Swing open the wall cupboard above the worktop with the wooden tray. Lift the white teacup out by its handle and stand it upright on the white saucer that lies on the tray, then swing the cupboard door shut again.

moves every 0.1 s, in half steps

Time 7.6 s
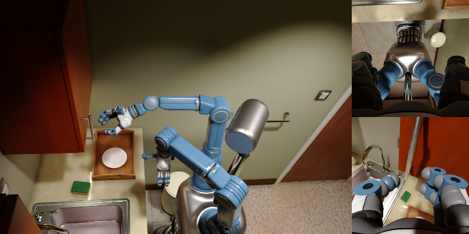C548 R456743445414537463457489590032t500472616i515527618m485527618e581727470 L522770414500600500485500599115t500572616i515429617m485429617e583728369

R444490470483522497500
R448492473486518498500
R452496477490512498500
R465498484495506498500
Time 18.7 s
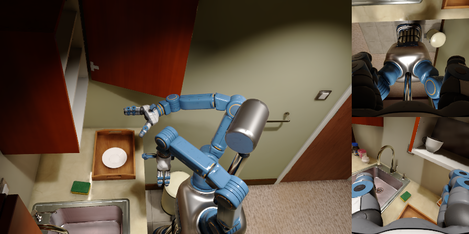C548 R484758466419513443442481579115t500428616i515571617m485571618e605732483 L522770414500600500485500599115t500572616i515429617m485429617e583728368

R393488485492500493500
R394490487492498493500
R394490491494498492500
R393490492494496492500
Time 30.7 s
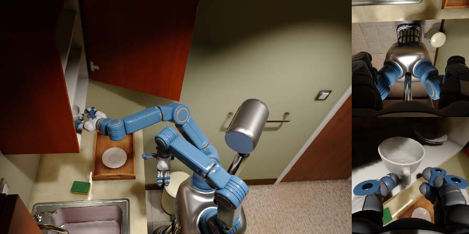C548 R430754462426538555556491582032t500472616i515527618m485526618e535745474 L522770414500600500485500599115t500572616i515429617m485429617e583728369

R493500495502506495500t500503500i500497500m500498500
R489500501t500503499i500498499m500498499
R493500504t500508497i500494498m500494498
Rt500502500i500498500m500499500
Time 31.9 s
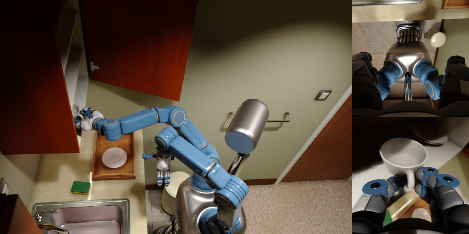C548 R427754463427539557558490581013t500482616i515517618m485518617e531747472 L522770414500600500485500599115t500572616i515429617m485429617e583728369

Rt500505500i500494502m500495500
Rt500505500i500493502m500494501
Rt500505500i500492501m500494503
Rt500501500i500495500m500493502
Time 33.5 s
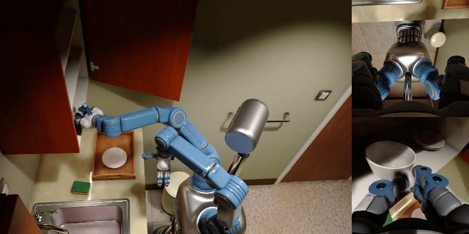C548 R427748463427539557558490581000t500489615i516511621m484511620e531747470 L522770414500600500485500599115t500572616i515429617m485429617e583728369

hold
hold
hold
R514496502
R529492503t500508495i497488494
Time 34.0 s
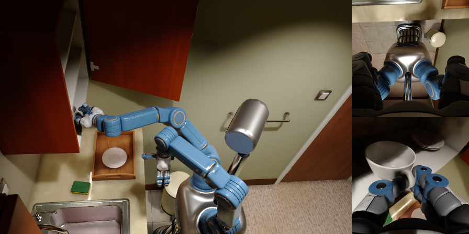C548 R428748463427539557558490581000t500489615i516511621m484511620e532747471 L522770414500600500485500599115t500572616i515429617m485429617e583728369

R548492507501498502500
R564498510501494502500
R576508517500488504500
R581522522500482504500
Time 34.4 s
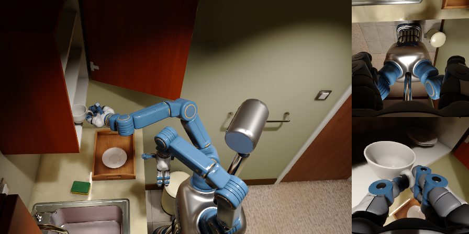C548 R441748465424537553554490584000t500489615i516511621m484511620e546739479 L522770414500600500485500599115t500572616i515429617m485429617e583728369

R583540530501476506500
R578556534501470506500
R570568536498468505500
R562574538496468506500
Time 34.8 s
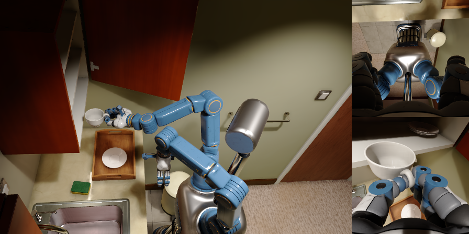C548 R458760473412532536535492593000t500489615i516511621m484511620e576731484 L522770414500600500485500599115t500572616i515429617m485429617e583728369

R550582540495472503500m502491495
R540586543492476497500
R531588543489482497500
R524590542491486496500i496487493
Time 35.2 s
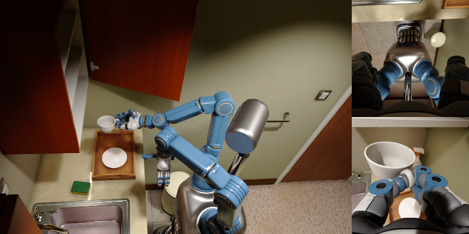C548 R467779482407534518518497598000t500489615i516511621m484511620e588730483 L522770414500600500485500599115t500572616i515429617m485429617e583728369

R516592539494488496500
R510594537496490497500
R506596533499490498500
R503596532502490499500
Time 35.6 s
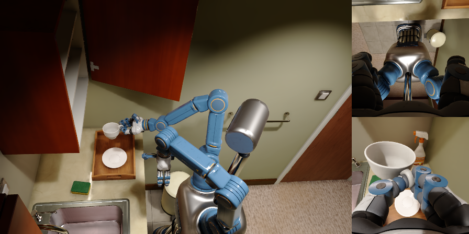C548 R470800491407537509510500600000t500489615i516511621m484511620e581732489 L522770414500600500485500599115t500572616i515429617m485429617e583728368

R498596528504492503500
R498598523507492505500
R497600521510492506500
R497602520511492508500
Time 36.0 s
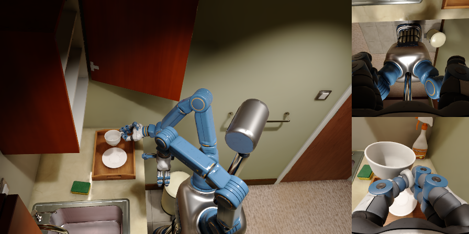C548 R470823496406534505503495600000t500489615i516511621m484511620e560737492 L522770414500600500485500599115t500572616i515429617m485429617e583728368

R497602517511494508500
R496600513511496508500
R496590509510496506500
R499582507507498505500
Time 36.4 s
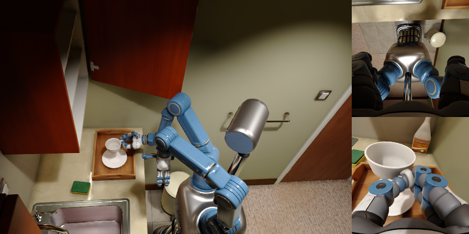C548 R469845499404529503499487599000t500489615i516511621m484511620e536753497 L522770414500600500485500599115t500572616i515429617m485429617e583728368

R500566504505498504500
R499550503
R500534500
R502524499m503491495
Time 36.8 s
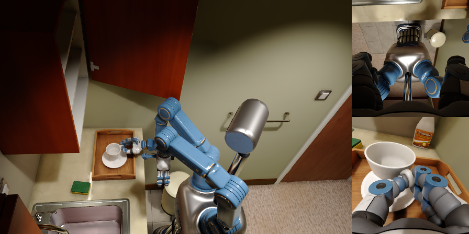C548 R468856500404527503498485599000t500489615i516511621m484511620e527765499 L522770414500600500485500599115t500572616i515429617m485429617e583728368

R502512499
hold
R500498500
hold
R500500500t500507496i495486492
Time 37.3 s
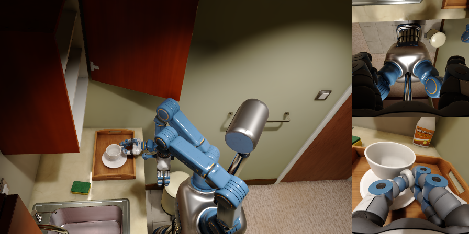C548 R468859500404527503499485599000t500489615i516511621m485511620e526767500 L522770414500600500485500599115t500572616i515429617m485429617e583728369

R502508504501500502500
R503518505
R503522505
R503522505500500500500
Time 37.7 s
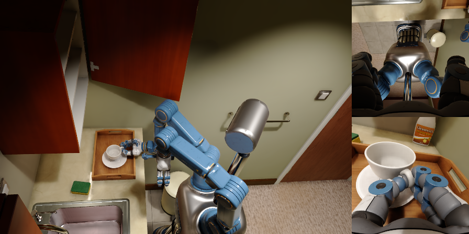C548 R469863501404527503499484599000t500489615i516511621m485511620e524771501 L522770414500600500485500599115t500572616i515429617m485429617e583728368

R504518503
R503516501
R500512500
R500510500
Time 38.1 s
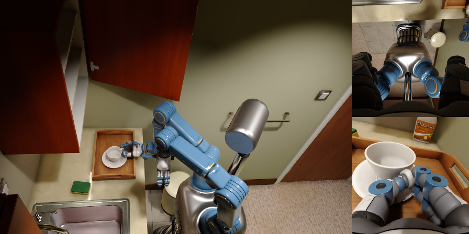C548 R469866501404527503499484599000t500489615i516511621m485511620e522774501 L522770414500600500485500599115t500572616i515429617m485429617e583728368

hold
hold
R502500499
hold
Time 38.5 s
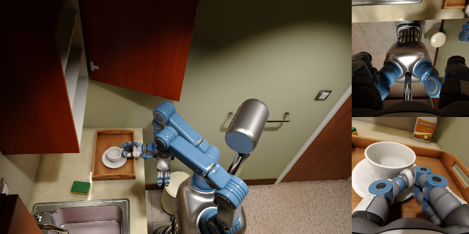C548 R469867501404527503499484599000t500489615i516511621m485511620e522775501 L522770414500600500485500599115t500572616i515429617m485429617e583728368

R501500502500500500500t500506496i498489494m502493496
R501498502t500502499i498496498m501497499
Rt500499500i500500499m500501499
R503498501i500503498m500504499
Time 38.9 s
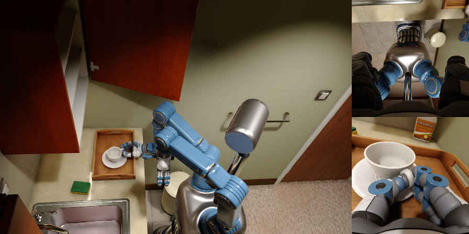C548 R469867502404527503499484599001t500488615i516512621m485512620e522775502 L522770414500600500485500599115t500572616i515429617m485429617e583728369

R504498503t500498500i500501496m500503497
R504498503502500499500t500497500i499504498m500505499
R504498503504500495500t500494500i499507498m500507499
R504498503504500494500t500487500i499513499m500511500
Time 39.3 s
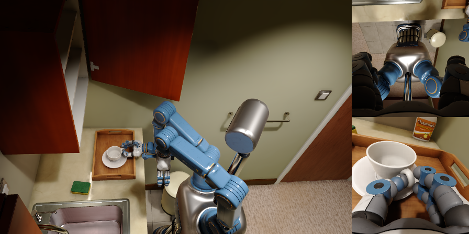C548 R470867502404529503498482598007t500485616i516515618m484515618e523774501 L522770414500600500485500599115t500572616i515429617m485429617e583728369

R504498503504500495500t500482500i499514500m500513500
Rt500488500i499511500m500510499
hold
Ri500503500
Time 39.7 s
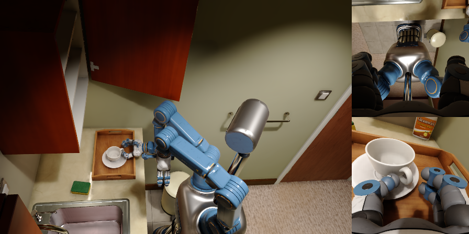C548 R470867503405530504498480598032t500471616i515526617m484526617e523773501 L522770414500600500485500599115t500572616i515429617m485429617e583728369

hold
hold
R503496505
R507490510
R511478512
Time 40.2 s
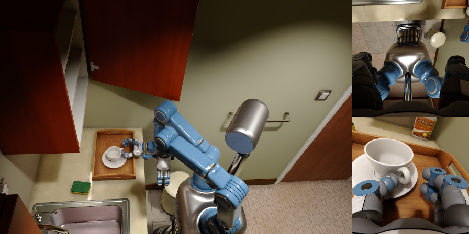C548 R471866504405530504498480598034t500471616i515528617m484527617e524772501 L522770414500600500485500599115t500572616i515429617m485429617e583728369

R514464513
R514450511
R511442508499500498500
R504448498500502496500
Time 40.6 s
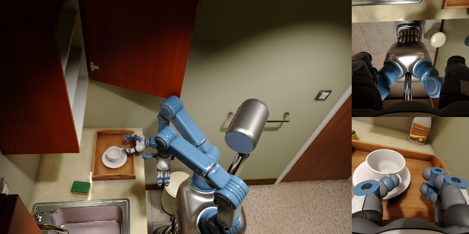C548 R473856506405531504498481598034t500471616i515528617m484528617e531762501 L522770414500600500485500599115t500572616i515429617m485429617e583728369

R497458490502504495500
R493448486502504490500
R494428483500504487500
R502410481500504487500
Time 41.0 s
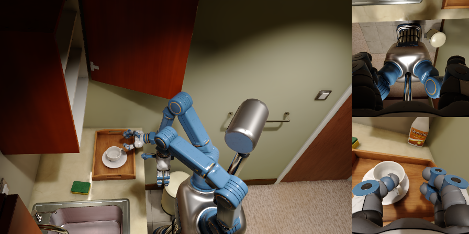C548 R472843503408538507499480598034t500471616i515528617m484528617e543748496 L522770414500600500485500599115t500572616i515429617m485429617e583728369

R511400481500504487500
R519396484498502487500
R527398486496498488500
R533400490497496490500
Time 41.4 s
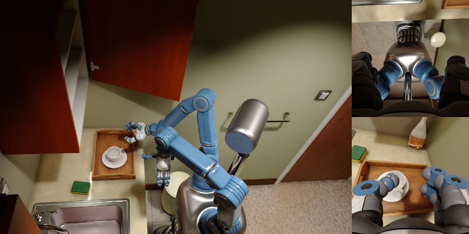C548 R476821499412546508499481598034t500471616i515528617m484528617e571734491 L522770414500600500485500599115t500572616i515429617m485429617e583728369

R538402492498496492500
R546404492497496495500
R552406492495494496500
R556410492496494497500
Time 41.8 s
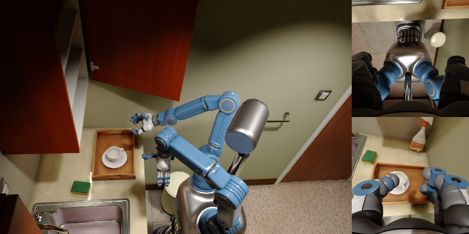C548 R484802498413550504495483598035t500471616i515528617m484528617e600733489 L522770414500600500485500599115t500572616i515429617m485429617e583728369

R561414491497494499500
R564418490498492501500
R566422489496492502500
R571424489497494504500
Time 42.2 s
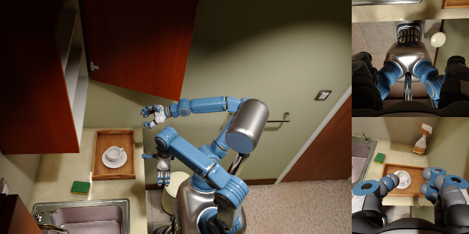C548 R498783496413550499490485598035t500471616i515528617m484528617e624743491 L522770414500600500485500599115t500572616i515429617m485429617e583728369

R573426490497492504500
R576428490497492504500
R579430491496492506500
R579432491497492508500
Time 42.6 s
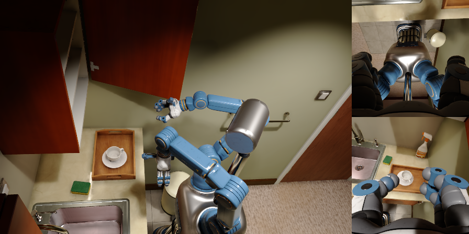C548 R518765493412546492485487598035t500471616i515528617m484528617e641756490 L522770414500600500485500599115t500572616i515429617m485429617e583728369

R580432493496490506500
R580432498496490506500
R581434504497490508500
R579432509497490508500
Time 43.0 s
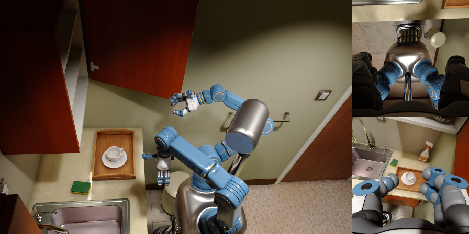C548 R534752492410541486480488597035t500471616i515528617m484528617e651768491 L522770414500600500485500599115t500572616i515429617m485429617e583728369

R577430519495490507500
R569430530494490505500
R562432542496490505500e487508531
R550434558497490504500
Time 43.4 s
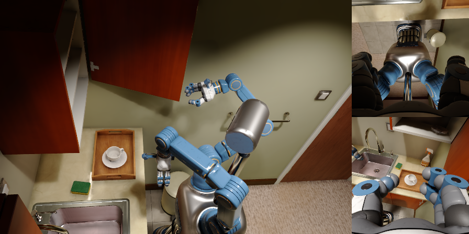C548 R553735499409535477472490595035t500471616i515528617m484528617e651773495 L522770414500600500485500599115t500572616i515429617m485429617e583728369

R538436570497490504500
R526440581497492504500
R513442588496496502500
R499446590498498501500
